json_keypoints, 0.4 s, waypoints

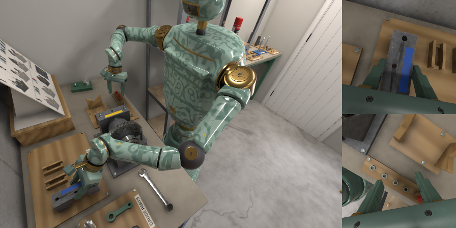R 363 -254 943, 13 12 -98, 71 -71 1, 60. L 675 132 865, 61 1 -79, 2 -100 0, 50. Base. Camera 588 489 1501, -48 -55 -68, -81 57 11
{"right": {"points": [347.1, -268.5, 1061.3, 334.3, -225.6, 943.0, 390.9, -282.0, 943.4]}, "left": {"points": [601.8, 130.6, 960.1, 675.7, 96.8, 865.1, 674.6, 166.6, 865.1]}, "base": [0.0, 0.0, 0.000]}

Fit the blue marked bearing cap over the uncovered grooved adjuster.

{"right": {"points": [347.6, -268.5, 1061.1, 334.6, -225.4, 942.9, 391.5, -282.3, 943.3]}, "left": {"points": [601.1, 130.0, 1001.3, 674.9, 101.4, 906.3, 673.9, 161.0, 906.3]}, "base": [0.2, 0.2, 0.000]}
